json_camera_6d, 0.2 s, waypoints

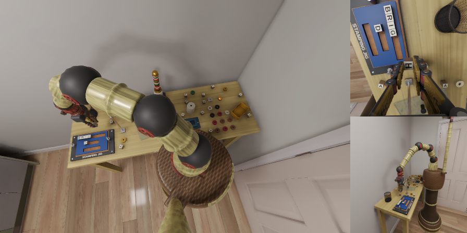R -540 45 980, 2 42 91, -7 -90 42, 21. Camera 1067, 1 -43 -90
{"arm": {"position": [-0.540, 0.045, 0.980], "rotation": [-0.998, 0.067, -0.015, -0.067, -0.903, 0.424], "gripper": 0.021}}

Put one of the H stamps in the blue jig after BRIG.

{"arm": {"position": [-0.578, 0.087, 0.986], "rotation": [-0.988, 0.142, -0.058, -0.154, -0.895, 0.419], "gripper": 0.014}}
